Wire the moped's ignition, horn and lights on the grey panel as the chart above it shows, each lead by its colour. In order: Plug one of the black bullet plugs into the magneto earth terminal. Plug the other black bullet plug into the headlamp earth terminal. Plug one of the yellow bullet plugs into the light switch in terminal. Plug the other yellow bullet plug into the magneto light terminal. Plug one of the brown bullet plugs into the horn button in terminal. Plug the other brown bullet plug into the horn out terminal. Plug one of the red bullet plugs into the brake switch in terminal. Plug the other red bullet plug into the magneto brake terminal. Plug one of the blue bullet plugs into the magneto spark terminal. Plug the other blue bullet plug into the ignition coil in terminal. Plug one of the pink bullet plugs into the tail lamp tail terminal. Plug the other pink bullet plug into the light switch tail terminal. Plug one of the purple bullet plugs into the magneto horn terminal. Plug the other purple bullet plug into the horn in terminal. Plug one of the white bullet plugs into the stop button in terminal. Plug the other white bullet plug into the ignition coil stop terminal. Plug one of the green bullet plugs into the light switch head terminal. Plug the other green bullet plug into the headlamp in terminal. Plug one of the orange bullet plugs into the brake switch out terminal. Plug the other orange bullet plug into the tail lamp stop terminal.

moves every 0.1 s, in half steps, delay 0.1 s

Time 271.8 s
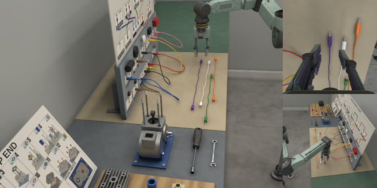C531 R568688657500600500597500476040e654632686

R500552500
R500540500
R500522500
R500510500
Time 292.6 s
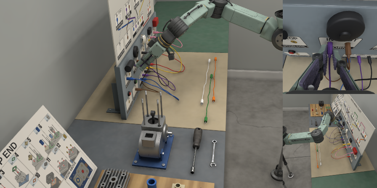C531 R487661579432572515521500598012e583620642

hold
hold
R505500498
R511496497
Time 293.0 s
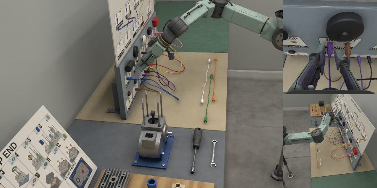C531 R487660579432572515521500598022e583619642

R526488494500498500500
R547480489499494497500e518480517
R571476482499486493500e522496530
R593472476498476487500e523514540
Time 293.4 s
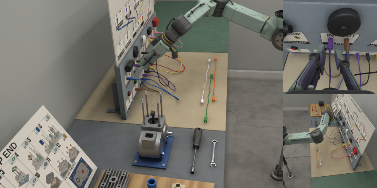C531 R493658577432572513519500598022e585618644

R601486474499462481512e527524547
R600504473501446473500e528524548
R592524473504436468521e522534542
R577540476506432464500e511538529
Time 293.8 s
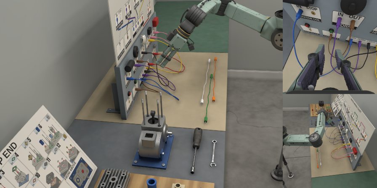C531 R512655572440580497494499600028e591621653

R567550478509432466500
R562550479513434468500
R563552480518434471500
R563552482522432473500
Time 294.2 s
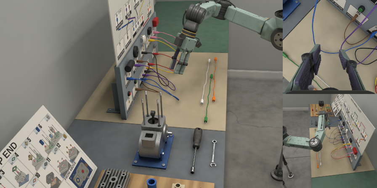C531 R527664568465592480450499586044e591629657

R563552482522432476500e475516475
R563554482526434478500e474506469
R565556481528438483500e472502464
R573558479527440488500e471504461
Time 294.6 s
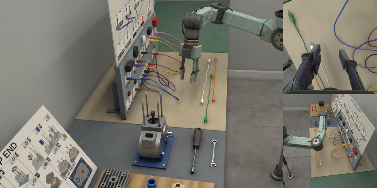C531 R541676564493599487413500548044e585632650

R567550482521454491500e479506472
R545532488513472493500
R523516495506488497500
R508506498
